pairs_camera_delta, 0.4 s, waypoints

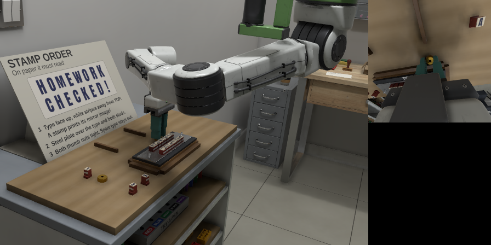R -77 33 1154, -6 93 35, 48 -28 83, 19. Base. Camera 487, 7 -93 -35

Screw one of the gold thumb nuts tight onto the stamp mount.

position x=+0 y=+0 z=+1 rotation rx=+0.3 ry=+0.0 rz=+0.2 grip=+12 | base forward=+0 left=+0 turn_left=+0.0
